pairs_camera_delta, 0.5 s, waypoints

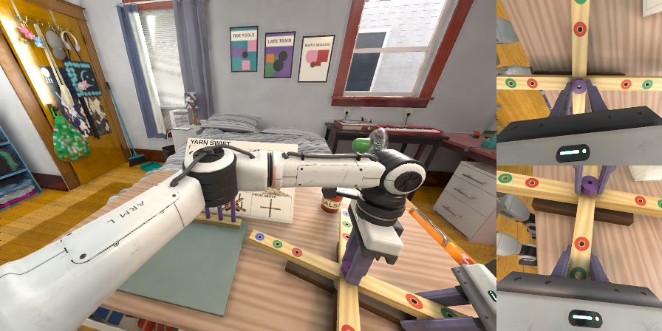R 350 329 364, -51 62 60, 47 -38 80, 35. L 240 243 387, 0 90 43, 31 -41 86, 36. Base. Camera 476, 0 -90 -43

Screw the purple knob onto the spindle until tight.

R: position x=+1 y=+0 z=+0 rotation rx=-0.1 ry=+0.2 rz=+0.1 grip=-12 | L: position x=-1 y=+0 z=+1 rotation rx=-0.2 ry=+54.8 rz=+26.4 grip=-8 | base forward=+0 left=+0 turn_left=+0.0
